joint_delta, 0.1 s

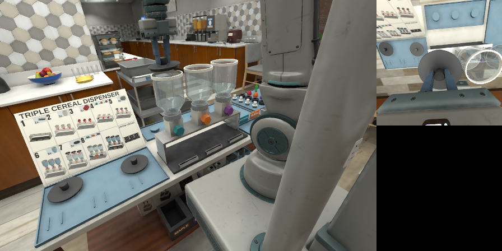R joints -17 4 1 96 0 81 14, 451 131 409, -1 1 -100, 8 -100 -1, 26. Torso joints 527. Base. Camera -144 337 502, 78 -37 -50, -46 -88 -7

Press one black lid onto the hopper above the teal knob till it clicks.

R505483498535519477489491 B500500500
